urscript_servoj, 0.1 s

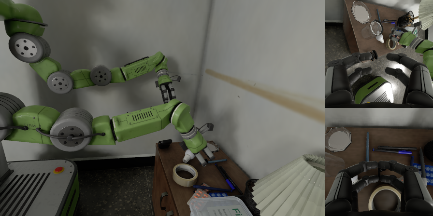R joints -6 28 36 39 21 -79 115, 777 -129 60, 59 4 -81, 7 -100 0, 0, tips 18 -8 130, 18 5 130, -18 9 131, -18 -8 131. L joints 7 36 54 24 86 -129 132, 683 117 212, 18 -60 -78, -22 -79 57, 29, tips 18 23 131, 18 -22 131, -18 -22 131, -18 22 131. Torso joints 234. Camera 459 -609 445, 23 92 -32, 97 -22 8
servoj([-0.1048, 0.4867, 0.6314, 0.6850, 0.3741, -1.3845, 2.0029]) # right
rq_move(255) # right
set_thumb([0.018, -0.008, 0.130]) # right
set_index([0.018, 0.005, 0.130]) # right
set_middle([-0.018, 0.009, 0.131]) # right
set_ring([-0.018, -0.008, 0.131]) # right
servoj([0.1277, 0.6263, 0.9445, 0.4132, 1.4967, -2.2460, 2.3105]) # left
rq_move(197) # left
set_thumb([0.018, 0.023, 0.131]) # left
set_index([0.018, -0.022, 0.131]) # left
set_middle([-0.018, -0.022, 0.131]) # left
set_ring([-0.018, 0.022, 0.131]) # left
set_torso([0.234])

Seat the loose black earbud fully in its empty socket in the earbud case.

servoj([-0.1272, 0.4293, 0.6704, 0.7361, 0.3503, -1.3857, 2.0130]) # right
set_thumb([0.018, -0.007, 0.130]) # right
set_index([0.018, 0.003, 0.129]) # right
set_middle([-0.018, 0.005, 0.129]) # right
set_ring([-0.018, -0.004, 0.129]) # right
servoj([0.1280, 0.6247, 0.9465, 0.4138, 1.4974, -2.2468, 2.3111]) # left
set_thumb([0.018, 0.022, 0.131]) # left
